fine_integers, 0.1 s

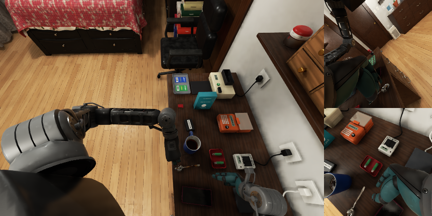R 430 -44 93, -50 56 -66, 72 -16 -68, 12, tips 15 28 124, 15 65 125, 6 44 74, -10 40 66. L 297 124 103, 7 -23 -97, 45 87 -17, 0, tips 21 -44 81, 18 -48 125, 6 -44 74, -10 -40 66. Base. Camera 195 56 789, 26 42 -87, 85 -53 0
43027,-4405,9255,-19184,-12645,1483,1189,1502,2761,12425,1519,6535,12514,634,4366,7409,-996,4025,6591,29669,12407,10294,6913,29216,-3157,0,2140,-4403,8059,1752,-4797,12462,588,-4372,7416,-988,-3990,6595,0,0,0

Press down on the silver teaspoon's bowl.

43710,-493,6584,-20058,-12975,3989,1240,1533,2757,12484,1487,6550,12540,628,4356,7408,-996,4021,6525,29574,9976,6497,8313,28750,-3192,0,2087,-4406,8017,1672,-4770,12425,590,-4370,7406,-1023,-3990,6663,-3,-10,-4
